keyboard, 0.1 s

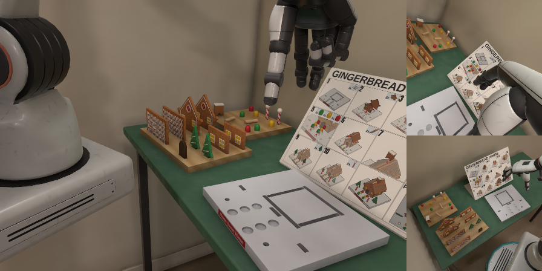R 161 120 545, 0 100 0, 61 0 80, 136, tips 21 -16 175, 34 148 177, 9 149 178, -14 57 97, -31 54 89. Base. Camera 1181, 1 37 93, 100 -3 0

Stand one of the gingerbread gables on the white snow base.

> a1 w3 thumb 0 5 1 index 0 -8 1 middle 0 -6 0 little 0 1 -5
